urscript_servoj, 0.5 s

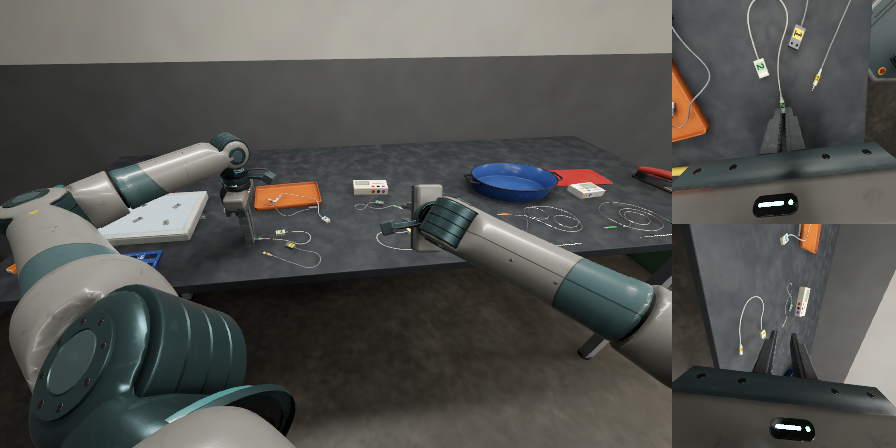R joints 81 -12 -87 85 -147 57 -30, 618 389 979, 55 64 -53, 34 41 85, 24. L joints 120 107 -117 104 82 -94 142, 331 700 862, 0 0 -100, -61 -80 0, 7. Torso joints 650. Camera 110 70 1389, 52 60 -61, 76 -65 0
servoj([1.4130, -0.2092, -1.5251, 1.4798, -2.5679, 0.9940, -0.5194]) # right
rq_move(207) # right
servoj([2.0941, 1.8683, -2.0359, 1.8193, 1.4350, -1.6434, 2.4707]) # left
rq_move(241) # left
set_torso([0.650])

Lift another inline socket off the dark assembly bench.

servoj([1.4129, -0.2088, -1.5250, 1.4794, -2.5675, 0.9930, -0.5200]) # right
servoj([2.0821, 1.6502, -1.9890, 1.7796, 1.6090, -1.7046, 2.6271]) # left
rq_move(255) # left
